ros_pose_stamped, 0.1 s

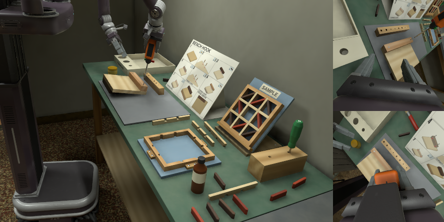R 523 7 245, -2 45 -90, 94 -29 -17, 46. L 385 229 150, 43 -54 -72, -31 -84 45, 75. Base. Camera 333 -1431 637, 18 87 -45, 98 -16 6
right_pose: {position: {x: 0.5229, y: 0.0066, z: 0.2455}, orientation: {x: -0.794, y: -0.563, z: -0.123, w: 0.194}}
right_gripper: {position: 0.0462}
left_pose: {position: {x: 0.3853, y: 0.2294, z: 0.1498}, orientation: {x: 0.924, y: -0.091, z: 0.258, w: 0.268}}
left_gripper: {position: 0.0750}
base: {forward: 0.0000, left: 0.0000, turn_left: 0.000}

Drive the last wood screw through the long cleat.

right_pose: {position: {x: 0.5236, y: -0.0012, z: 0.2375}, orientation: {x: -0.795, y: -0.563, z: -0.121, w: 0.192}}
right_gripper: {position: 0.0362}
left_pose: {position: {x: 0.3856, y: 0.2298, z: 0.1493}, orientation: {x: 0.924, y: -0.091, z: 0.258, w: 0.268}}
base: {forward: 0.0000, left: -0.0002, turn_left: 0.000}
